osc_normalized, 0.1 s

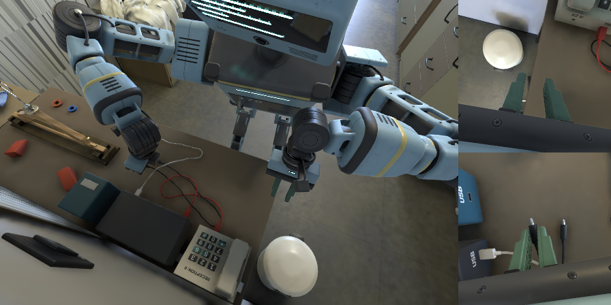R 456 -318 60, -1 -35 -94, -100 1 0, 10. L 455 118 133, 33 -3 -94, -9 -100 0, 27. Base. Camera 675 51 669, -49 -16 -86, -30 95 -1

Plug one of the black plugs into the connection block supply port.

[0.010, 0.013, 0.033, -0.001, 0.002, 0.116, 1.00, 0.000, 0.000, 0.000, 0.000, 0.000, 0.000, 0.51, 0.000, 0.000, 0.000]
